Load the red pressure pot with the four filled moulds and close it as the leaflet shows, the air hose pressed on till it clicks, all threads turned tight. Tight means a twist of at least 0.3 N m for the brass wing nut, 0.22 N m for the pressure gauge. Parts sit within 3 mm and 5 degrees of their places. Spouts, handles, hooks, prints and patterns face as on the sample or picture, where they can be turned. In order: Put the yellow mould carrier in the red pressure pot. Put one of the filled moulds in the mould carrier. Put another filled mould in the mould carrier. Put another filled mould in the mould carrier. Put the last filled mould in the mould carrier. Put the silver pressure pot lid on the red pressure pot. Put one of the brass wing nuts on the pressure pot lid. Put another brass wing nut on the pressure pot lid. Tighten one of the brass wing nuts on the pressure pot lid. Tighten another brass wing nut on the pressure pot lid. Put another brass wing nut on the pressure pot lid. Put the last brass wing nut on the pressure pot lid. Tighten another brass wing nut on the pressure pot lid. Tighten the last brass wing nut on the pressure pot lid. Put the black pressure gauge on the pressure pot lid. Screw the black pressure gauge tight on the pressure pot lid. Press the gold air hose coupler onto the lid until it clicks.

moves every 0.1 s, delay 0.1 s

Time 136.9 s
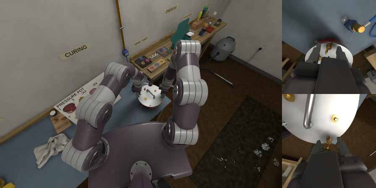C560 R549689360500600500515500599053e547566337 L499690363500600500515500599053e480580321

R499499499500442500500 L500499498500442499500
R500499499500445499500 L499499498500445499500
R500499498500459499500 L499499499500459500500
R499499498500476500500 L499499499500475500500
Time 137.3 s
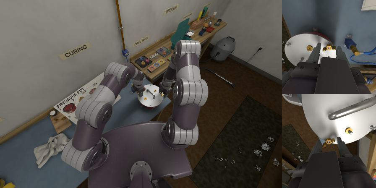C560 R549689360500600500438500578053e547566337 L499690363501600500438501578053e480580321

R499499499500489500500 L499499499500489500500
L499499499
hold
R499499499501501500460 L500499499500500500460
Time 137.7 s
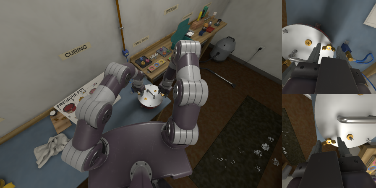C560 R549689360500600500421500562053e547566336 L499690363500600500422501562053e480580321

R499499499501501500460 L500499499500500500460
R499499499500500500460 L500499499500500500460
R499499499500500500490 L500499499500501500490
R499499499500504500490 L500499498500504500490
